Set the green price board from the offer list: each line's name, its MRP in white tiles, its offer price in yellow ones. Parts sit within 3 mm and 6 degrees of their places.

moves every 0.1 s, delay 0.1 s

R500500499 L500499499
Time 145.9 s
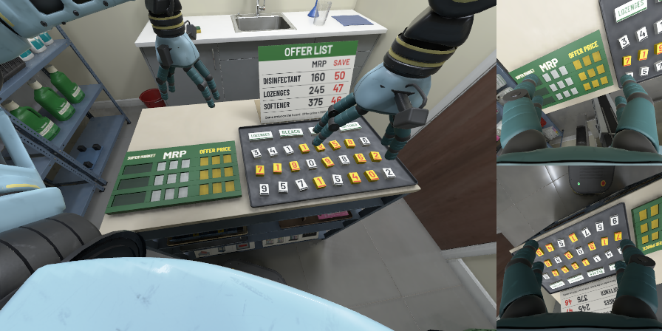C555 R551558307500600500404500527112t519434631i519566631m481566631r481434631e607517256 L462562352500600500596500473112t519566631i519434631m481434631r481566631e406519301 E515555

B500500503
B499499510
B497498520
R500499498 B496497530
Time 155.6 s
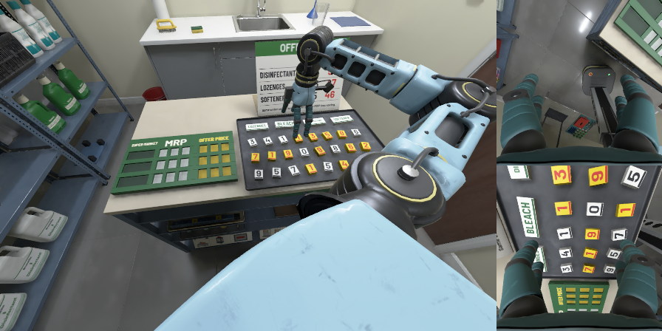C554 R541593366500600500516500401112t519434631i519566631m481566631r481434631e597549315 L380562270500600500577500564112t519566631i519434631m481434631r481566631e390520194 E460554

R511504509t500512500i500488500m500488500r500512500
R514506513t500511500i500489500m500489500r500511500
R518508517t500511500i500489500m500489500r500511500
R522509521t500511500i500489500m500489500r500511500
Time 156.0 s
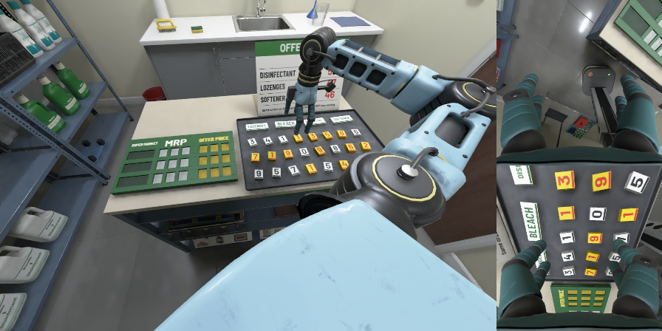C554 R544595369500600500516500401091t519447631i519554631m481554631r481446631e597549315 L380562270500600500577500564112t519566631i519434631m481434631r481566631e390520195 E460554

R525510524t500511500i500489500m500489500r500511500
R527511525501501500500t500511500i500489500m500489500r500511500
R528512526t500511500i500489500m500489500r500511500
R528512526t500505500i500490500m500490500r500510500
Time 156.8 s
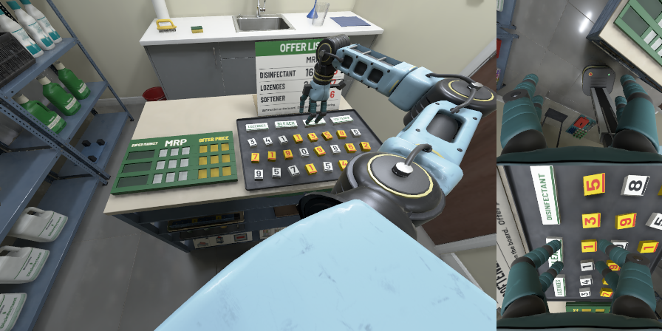C554 R563604388500600499515499401049t519468631i519533632m481533632r481467632e594549319 L380562270500600500577500564112t519566631i519434631m481434631r481566631e390520194 E460554

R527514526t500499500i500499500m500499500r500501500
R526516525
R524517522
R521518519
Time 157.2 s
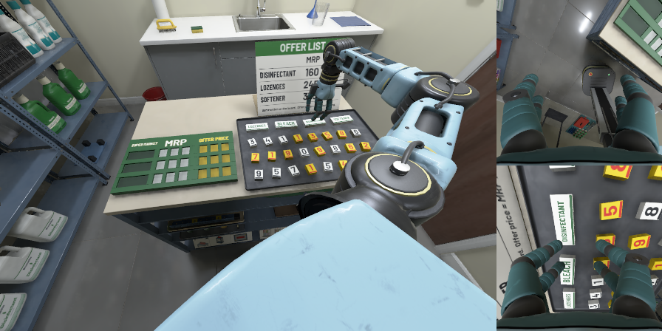C554 R573609397499600499515499401047t519469631i519531631m481531631r481469631e589550324 L380562270500600500577500564112t519566631i519434631m481434631r481566631e390520194 E460554

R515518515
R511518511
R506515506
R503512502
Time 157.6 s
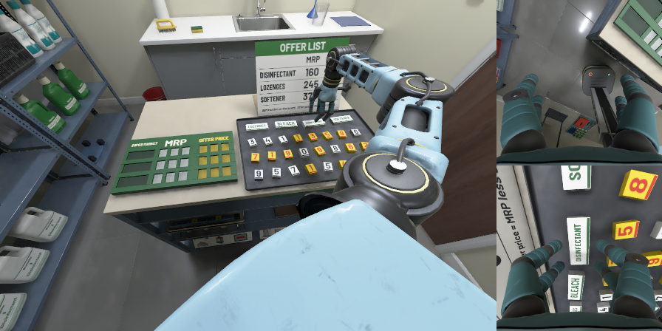C554 R578616403500600500515500401047t519468631i519531631m481531631r481469631e585552327 L380562270500600500577500564112t519566631i519434631m481434631r481566631e390520194 E460554

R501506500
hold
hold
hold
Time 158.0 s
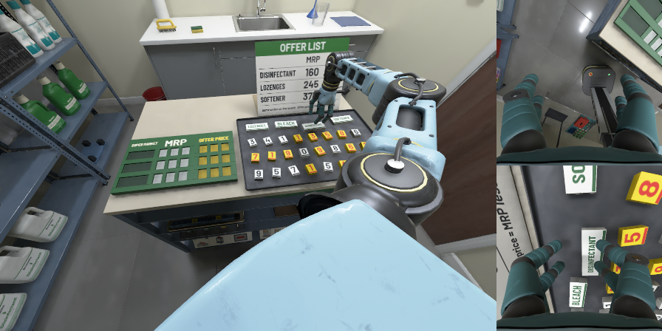C554 R579618404500600500515500401047t519468631i519531631m481531631r481469631e584553327 L380562270500600500577500564112t519566631i519434631m481434631r481566631e390520194 E460554

R497501492
R493503485
R491504480500499500500
R491503480
R494502486
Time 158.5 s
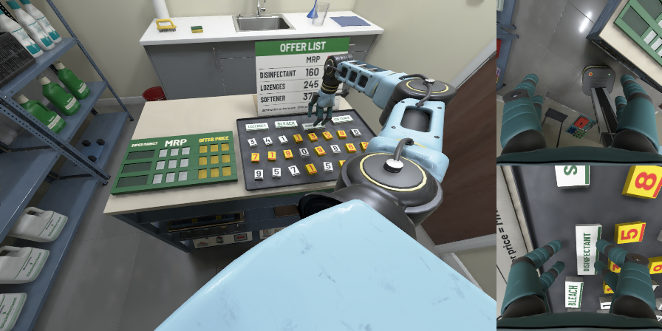C554 R576620399500600500516500401047t519468631i519531631m481531631r481469631e589552323 L381562270500600500577500564112t519566631i519434631m481434631r481566631e390520194 E460554

R497501492
hold
hold
hold
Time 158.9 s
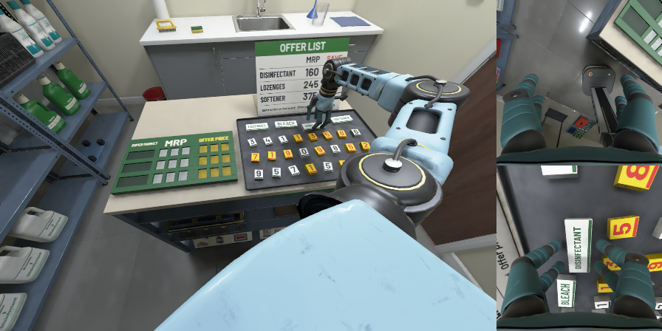C554 R575620397500600500516500401047t519468631i519531631m481531631r481469631e590551322 L380562270500600500577500564112t519566631i519434631m481434631r481566631e390520194 E460554

R500501499
R500505499
R500510499
R500512499
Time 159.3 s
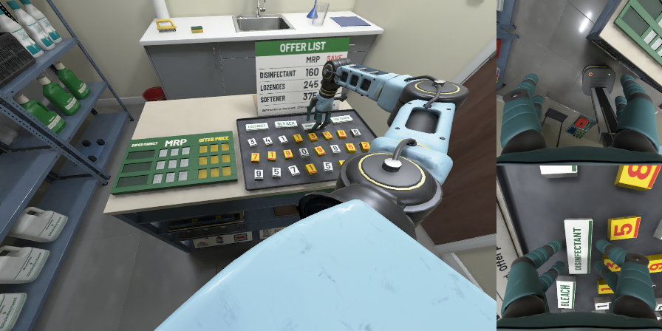C554 R575622397500600500516500401047t519468631i519531631m481531631r481469631e590552323 L380562270500600500577500564112t519566631i519434631m481434631r481566631e390520194 E460554

R500509499
hold
hold
hold
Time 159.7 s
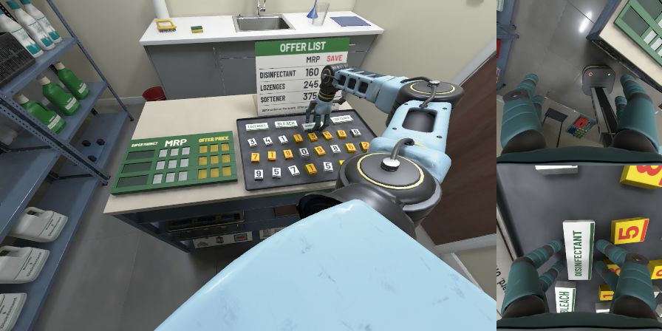C554 R575625397500600500516500401047t519468631i519531631m481531631r481469631e589552323 L380562270500600500577500564112t519566631i519434631m481434631r481566631e390520194 E460554

Rt500505500i500495500m500495500r500505500
hold
Rt500505500i500495500m500495500r500505500
Rt500507498i500488497m500488497r500512497
Rt500514496i500478493m500478493r500522493
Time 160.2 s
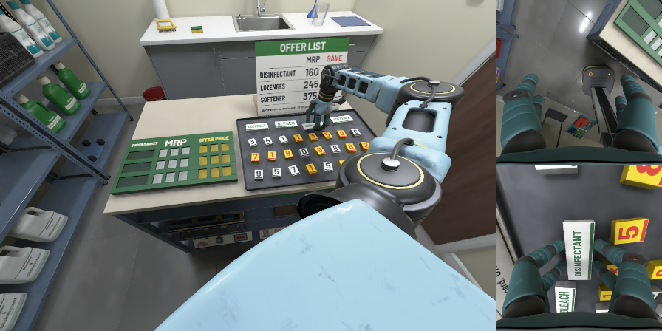C554 R575625397500600500516500401036t519474631i519526631m481526631r481474631e589552323 L380562270500600500577500564112t519566631i519434631m481434631r481566631e390520194 E460554

Rt500515496i500476492m500476492r500524492
R500497498t500512497i500480494m500480494r500520494
R499490498t500510497i500483495m500483495r500517495
R497481498t500508498i500486496m500486496r500514496
R485472495t500507499i500488497m500488497r500512497
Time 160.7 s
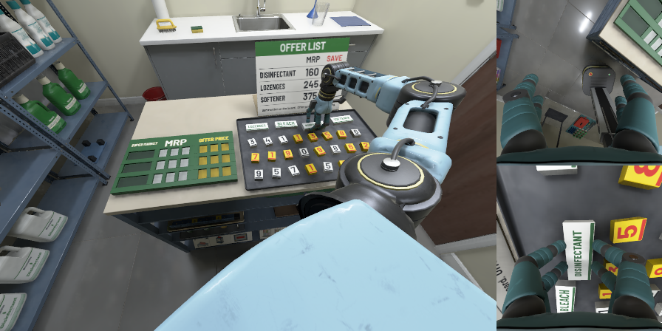C554 R575623397500600500516500401035t519475630i519525631m481525631r481475631e590552323 L380562270500600500577500564112t519566631i519434631m481434631r481566631e390520194 E460554

R471468491
R455474486t500507498i500489497m500489497r500511497
R445482483t500506498i500490497
R438491482i500490498m500490498r500510498
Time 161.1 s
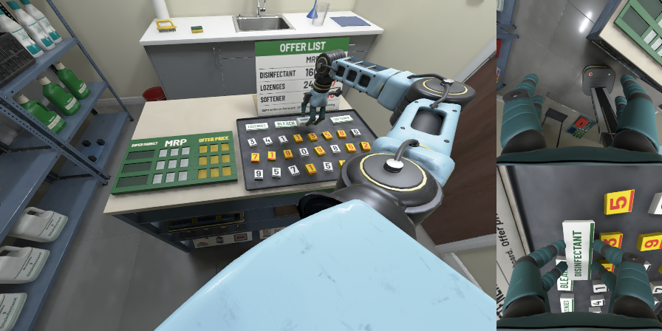C554 R562613393500600501516500401035t519474630i519526631m481526631r481474631e591550322 L380562270500600500577500564112t519566631i519434631m481434631r481566631e390520194 E460554

R435496481r500511497
R434499481500501501500t500508498i500487496m500487496r500514496
R435499480t500509498i500485496m500485496r500515496
R436499480
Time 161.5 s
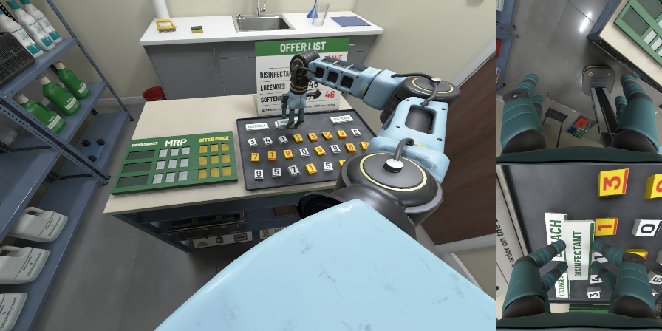C554 R539613387500600501515501401035t519474630i519526631m481526631r481474631e586552326 L381562270500600500577500564112t519566631i519434631m481434631r481566631e390519194 E460554

R436499480e473504520
R435499481e469504520
R435499481500501501500e466503520
R435499481
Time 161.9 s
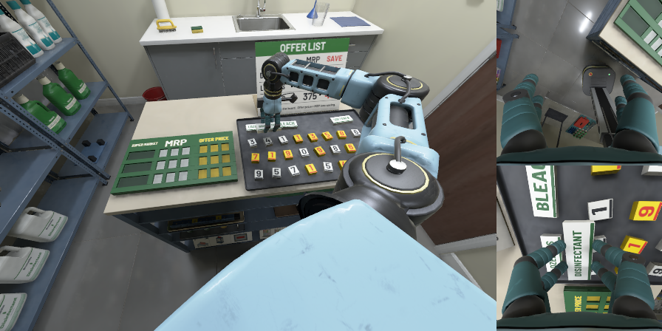C554 R519613382500600501515501401035t519474630i519525631m481526631r481475631e579553331 L381562270500600500577500564112t519566631i519434631m481434631r481566631e390520194 E460554

R436498481
R436499481
R436499481500501500500
R436499481
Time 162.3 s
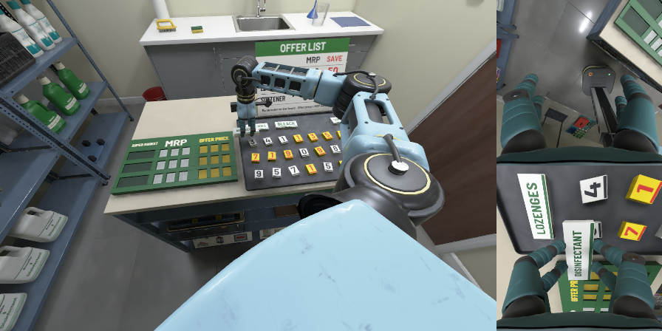C554 R493613375500600500514500401035t519474630i519525631m481526631r481475631e561556339 L381562269500600500577500564112t519566631i519434631m481434631r481566631e390520194 E460554

R436499481
R436499481
R436499481
R436498480500501501500
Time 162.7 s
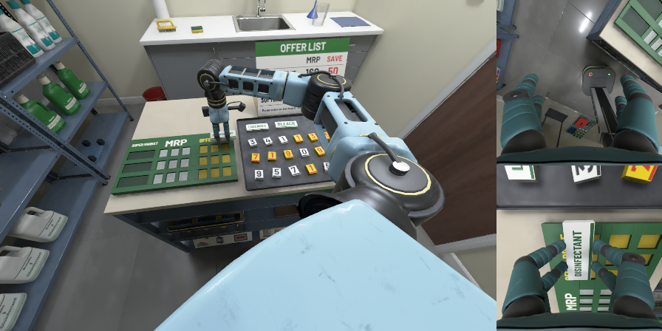C554 R473613369501600500513500401035t519474630i519525631m481526631r481475631e547557341 L381562269500600500577500564112t519566631i519434631m481434631r481566631e390520194 E460554

R437499481
R440499482
R446499484
R458499487501500501500
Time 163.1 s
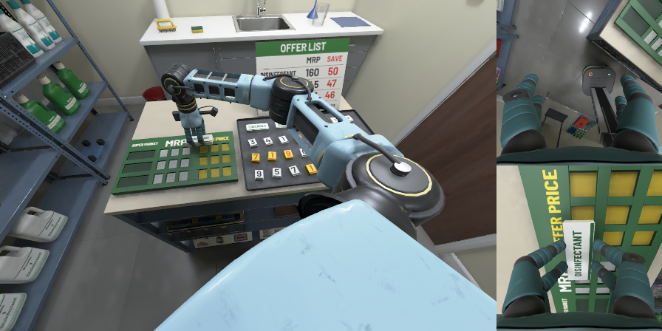C554 R451613363501600499512499401035t519474630i519525631m481526631r481475631e526557339 L381562269500600500577500564112t519566631i519434631m481434631r481566631e390520194 E460554

R470499491
R485499495
hold
R500499499
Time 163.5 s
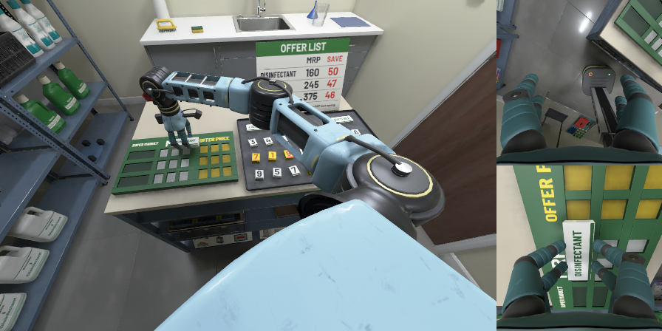C554 R441613360500600500512500401035t519474630i519525631m481526631r481475631e514557335 L381562269500600500577500564112t519566631i519434631m481434631r481566631e391520194 E460554

hold
hold
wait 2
R502500500
R503500500
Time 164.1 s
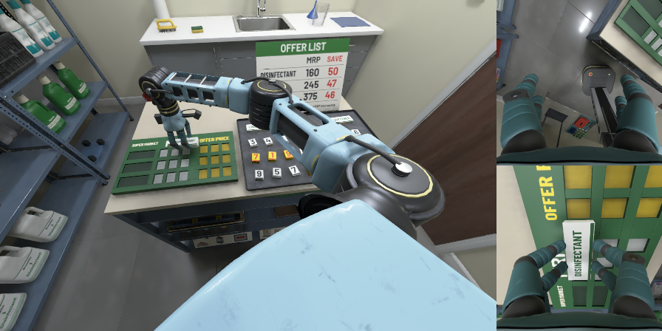C554 R440613360500600500512500401035t519474630i519525631m481526631r481475631e513557335 L381562269500600500577500564112t519566631i519434631m481434631r481566631e391520194 E460554

hold
hold
hold
B500501500
Rt500508499i500486496m500486496r500514496 B504507500
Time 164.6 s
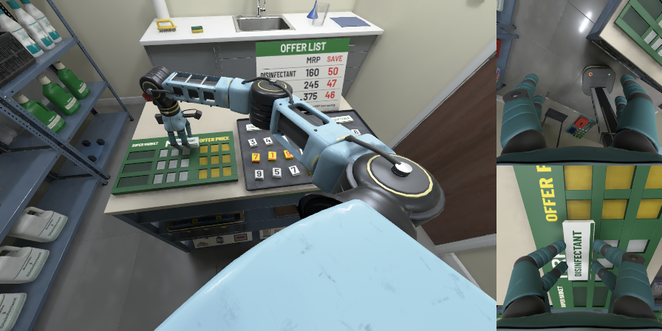C554 R441613360500600500512500401035t519474630i519525631m481526631r481475631e514557335 L381562269500600500577500564112t519566631i519434631m481434631r481566631e390520194 E460554

B512518501
B521530502
Rt500507499i500487497m500487497r500513497 B527540503
Rt500506498i500489497m500489497r500511497 B531547503
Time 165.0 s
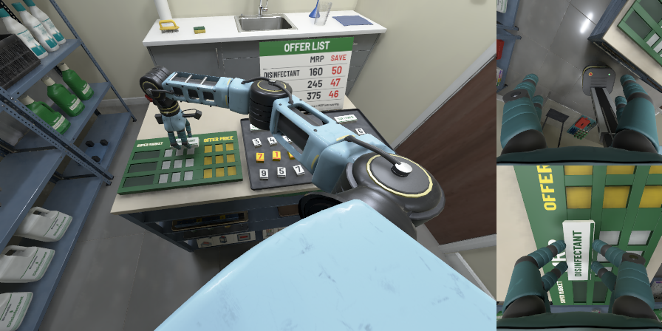C554 R439613360499600500512500401035t519474631i519526631m481526631r481474631e507557334 L380562270500600500577500564112t519566631i519434631m481434631r481566631e385520194 E460554

Rt500505499i500490498m500490498r500510498 B533550503
Ri500491498m500491498r500509498 B532548503
B529542503
Rr500510498 B523533503
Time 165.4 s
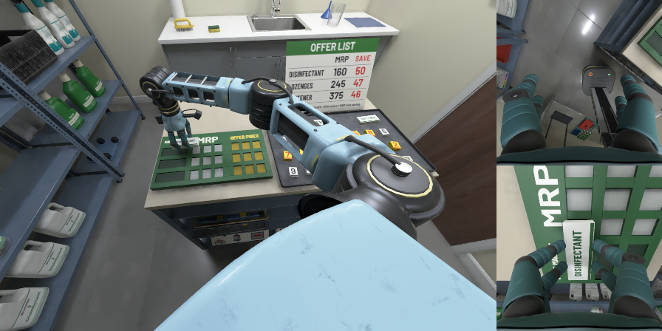C554 R441613360500600500512500401036t519474631i519526631m481526631r481474631e515557335 L381563269500600500577500564112t519566631i519434631m481434631r481566631e392520194 E460554

B515522502
B506510500
hold
hold
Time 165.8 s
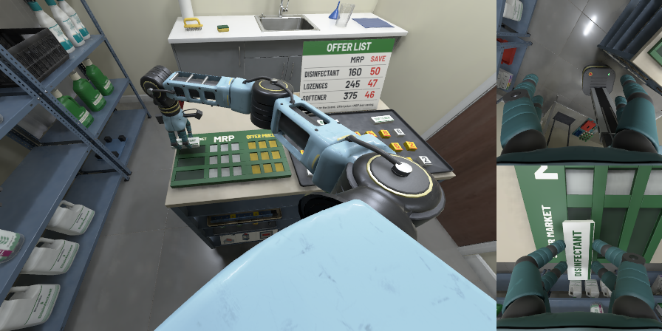C554 R442613360500600500512500401036t519474631i519526631m481526631r481474631e517557335 L382563269501600500577499564112t519566631i519434631m481434631r481566631e393519194 E460554

hold
hold
hold
hold
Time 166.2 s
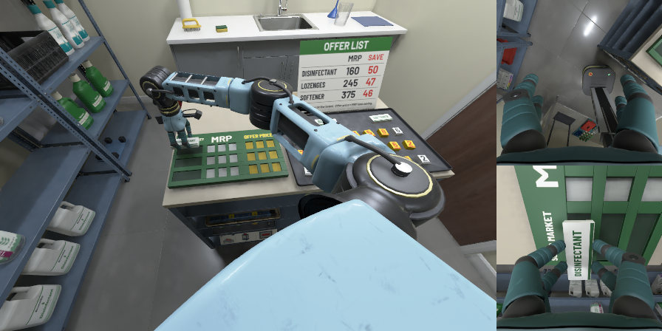C554 R441613360500600500512500401036t519474631i519526631m481526631r481474631e513557335 L381562269500600500577500564112t519566631i519434631m481434631r481566631e390520194 E460554

hold
hold
hold
hold
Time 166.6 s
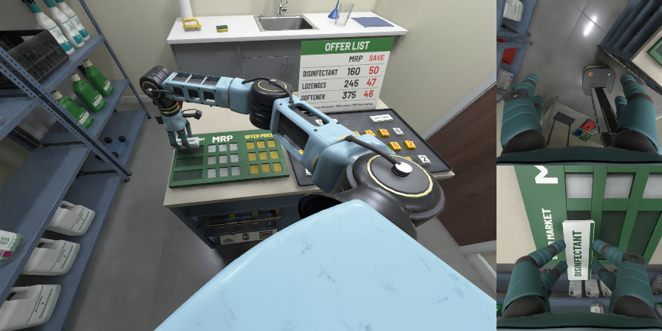C554 R441613360500600500512500401036t519474631i519526631m481526631r481474631e514557335 L381562269500600500577500564112t519566631i519434631m481434631r481566631e390520194 E460554

hold
R504504500t500503500i500495499m500495499r500505499
R507507500500501500500t500501500i500499500m500499500r500501500
R508510501t500499500i500501500m500501500r500499500
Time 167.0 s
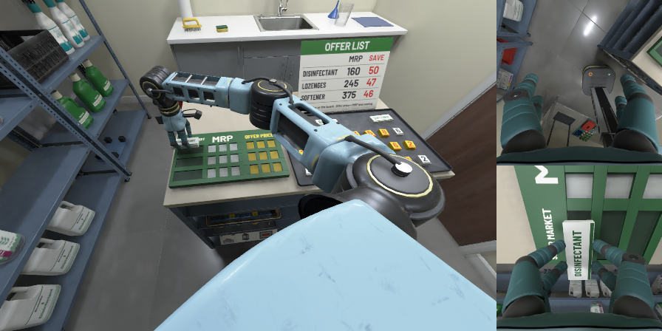C554 R441614360500600500512500401036t519473631i519526631m481526631r481474631e515558335 L381562269500600500577500564112t519566631i519434631m481434631r481566631e391520194 E460554

R508509501
R506506501
R503503500
Rt500501500m500499500r500501500
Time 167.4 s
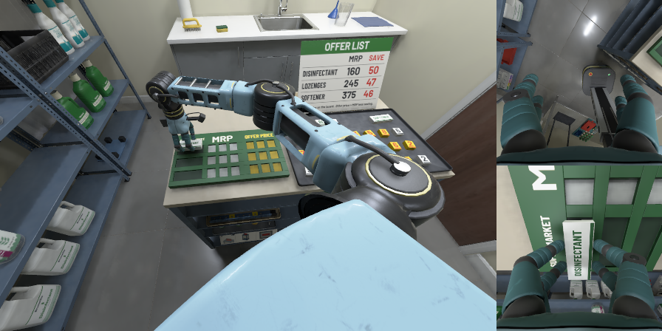C554 R443617361500600500511500401039t519472631i519527631m481527631r481472631e516559336 L381562269500600500577500564112t519566631i519434631m481434631r481566631e390520194 E460554

Ri500499500
hold
R502500499r500502500
R502505498i500498499
R501511498500501500500t500501499m500498499r500502499
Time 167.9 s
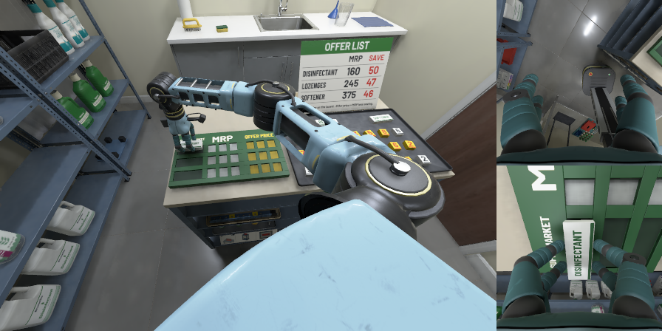C554 R443617361500600500511500401039t519473631i519527631m481527631r481473631e516559336 L381562269500600500577500564112t519566631i519434631m481434631r481566631e390520194 E460554

R501511498
R501508499i500498500
R501506499
R501506499m500498500
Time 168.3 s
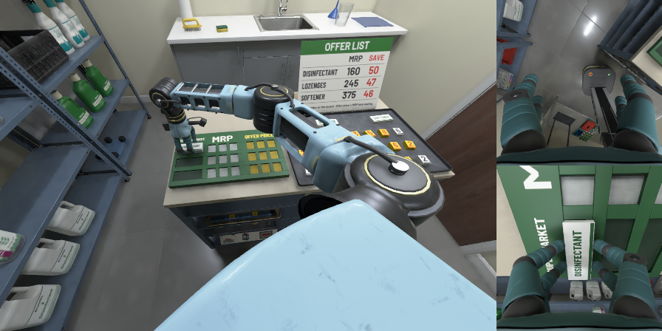C554 R443621361500600500510500401038t519473630i519527631m481527631r481473631e516561335 L381562269500600500577500564112t519566631i519434631m481434631r481566631e391520194 E460554

hold
Rt500502500
Rr500502500
hold
hold
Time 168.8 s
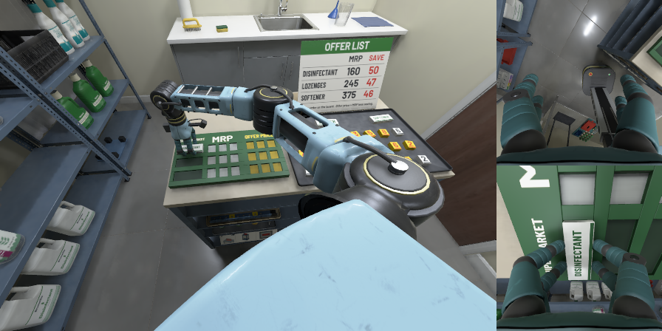C554 R443622360500600500510500401038t519473631i519527631m481527631r481473631e516561335 L381562269500600500577500564112t519566631i519434631m481434631r481566631e391520194 E460554

Rt500497501i500503500m500502500r500497500
Rt500496501m500503500r500496500
Rt500496500i500504500m500504500r500496500
hold
hold
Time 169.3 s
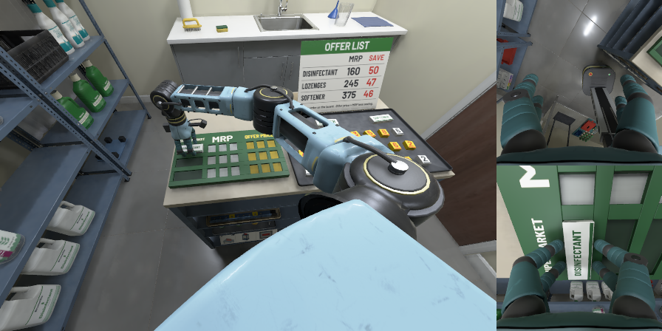C554 R443622361500600500510500401045t519469631i519530631m481530631r481469631e516561335 L381562269500600500577500564112t519566631i519434631m481434631r481566631e390520194 E460554

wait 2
R502498499
R502495499
R502490500
R504486500
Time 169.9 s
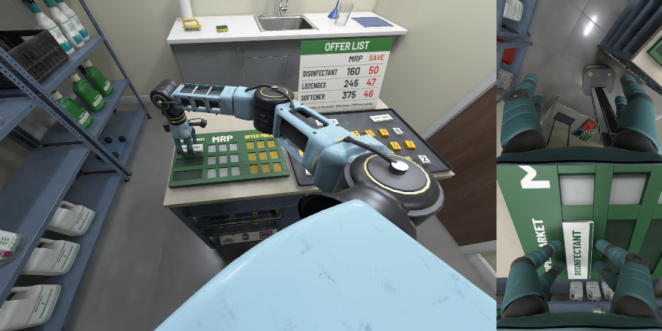C554 R443621360500600500510500401046t519468631i519531631m481531631r481469631e516561336 L381562269500600500577500564112t519566631i519434631m481434631r481566631e390520194 E460554

R508482500
R520482502
R534484504
R549488507499499500500
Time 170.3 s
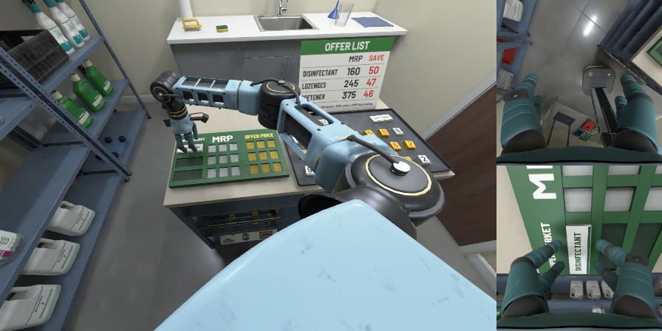C554 R449615361500600501510501401046t519468631i519531631m481531631r481469631e523558338 L381562269500600500577500564112t519566631i519434631m481434631r481566631e391520194 E460554

R559492508499498500500
R565496509
R566499509500498499500
R566500509500498499500
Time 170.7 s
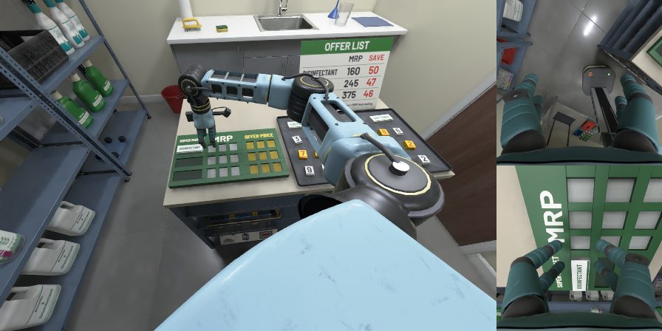C554 R467613364499600500512500401046t519468631i519531631m481531631r481469631e538558341 L381562269500600500577500564112t519566631i519434631m481434631r481566631e390520194 E460554

R566500508499497499500
R566500508
R567500509499497499500
R567500509
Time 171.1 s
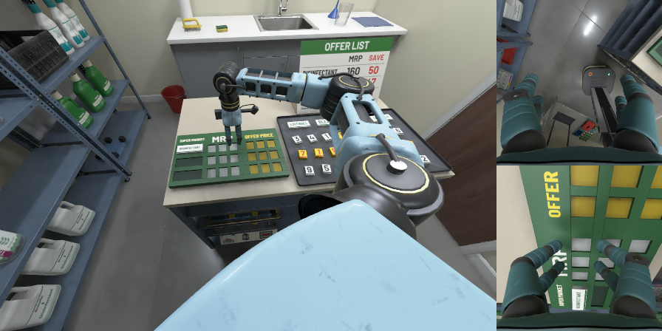C554 R492613367500600500515500401046t519468631i519531631m481531631r481469631e564557338 L381562269500600500577500564112t519566631i519434631m481434631r481566631e390520194 E460554

R566500509500497499500
R565499508500497500500
R565499508500497500500
R566499508500497499500
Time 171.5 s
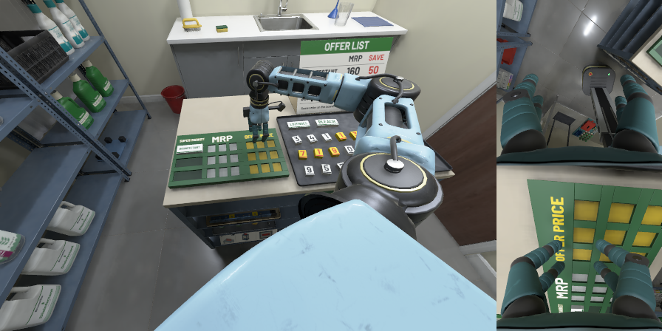C554 R515613371499600500519500402046t519468631i519531631m481531631r481469631e581554330 L381562269500600500577500564112t519566631i519434631m481434631r481566631e390520194 E460554

R565499509
R565499509499497499500
R565500509
R565499508500497500500
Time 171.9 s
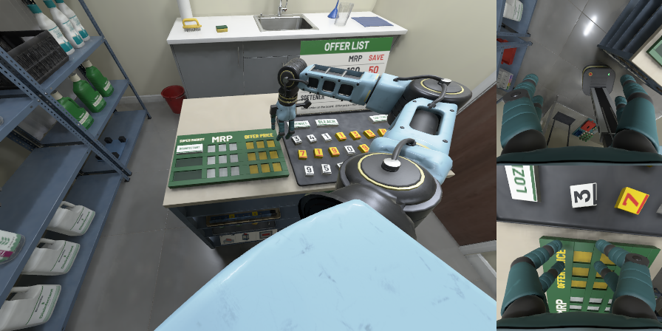C554 R538613374500600500522500402046t519468631i519531631m481531631r481469631e592550320 L381562270500600500577500564112t519566631i519434631m481434631r481566631e390520194 E460554

R565499508
R565499508500498499500e518493477
R565499508500498499500e514497481
R564500508500498499500
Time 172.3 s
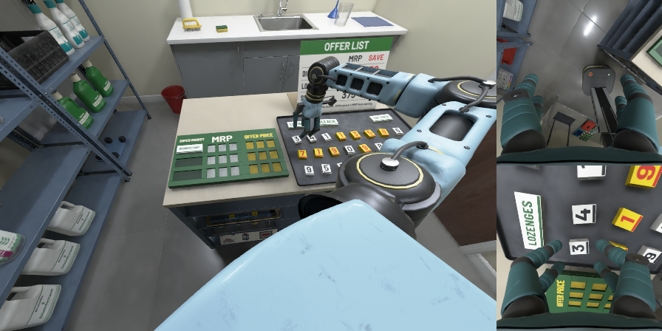C554 R561613377500600500525500403046t519468631i519531631m481531631r481469631e599547312 L380562270500600500577500564112t519566631i519434631m481434631r481566631e390520194 E460554

R564502508500498499500
R561506508500498499500
R556510507
R544515505
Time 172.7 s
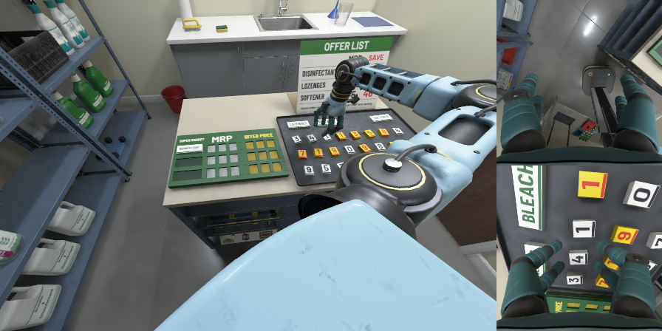C554 R583615381500600499527499404046t519468631i519531631m481531631r481469631e602546308 L380562270500600500577500564112t519566631i519434631m481434631r481566631e390520195 E460554

R528518503
R514515501
hold
R501502498501500500500
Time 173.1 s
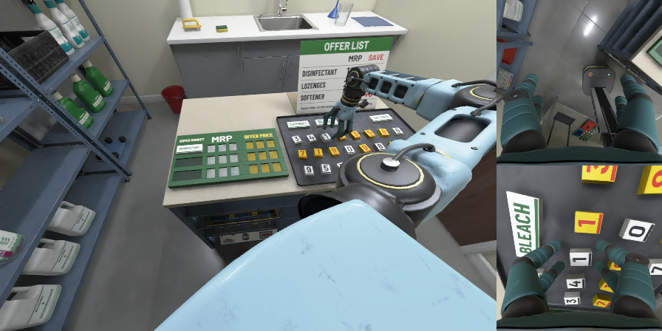C554 R590621381500600499527499404046t519468631i519531631m481531631r481469631e601546308 L380562270500600500577500564112t519566631i519434631m481434631r481566631e390520194 E460554

hold
hold
hold
hold
hold
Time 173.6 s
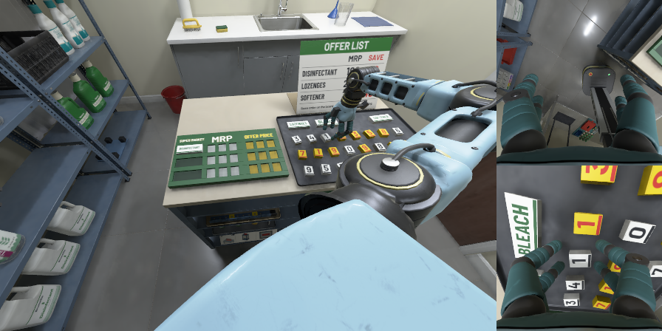C554 R591621381500600500527500404046t519468631i519531631m481531631r481469631e601546308 L380562270500600500577500564112t519566631i519434631m481434631r481566631e390520194 E460554

R498499499
hold
hold
hold
R499502497
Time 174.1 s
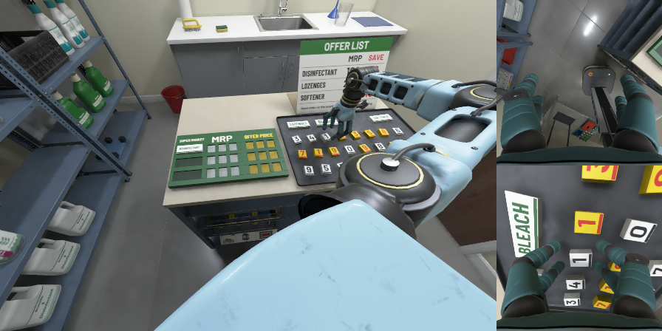C554 R590621381500600500527500404046t519468631i519531631m481531631r481469631e601546308 L380562270500600500577500564112t519566631i519434631m481434631r481566631e390520194 E460554

R499506496
R499510496
R500512497
R500509498
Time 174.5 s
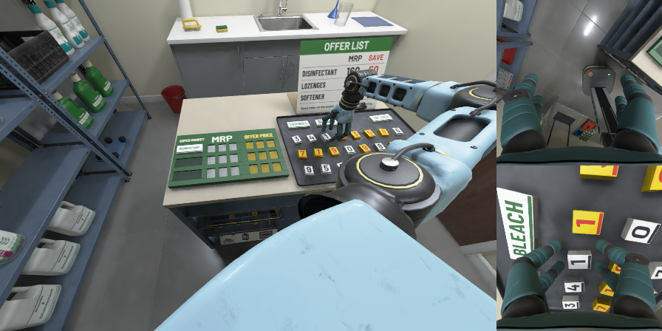C554 R590624381500600500527500404046t519468631i519531631m481531631r481469631e601546308 L380562270500600500577500564112t519566631i519434631m481434631r481566631e390520195 E460554

hold
hold
hold
Rt500505500i500495500m500495500r500505500
hold
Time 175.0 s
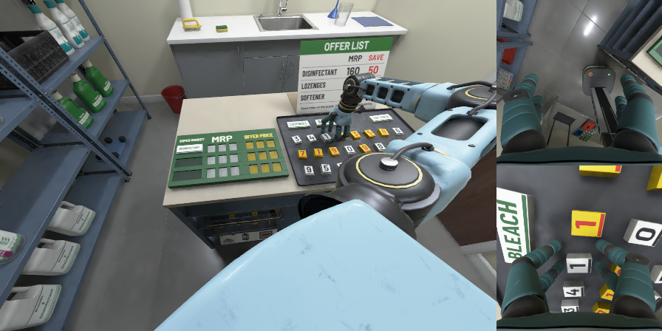C554 R590625381500600500527500404046t519469631i519531631m481531631r481469631e601546309 L380562270500600500577500564112t519566631i519434631m481434631r481566631e390520194 E460554

Rt500505500r500505500
Rt500504499i500494499m500494499r500506499
Rt500510498i500484496m500484496r500516496
Rt500515495i500476491m500475491r500525491
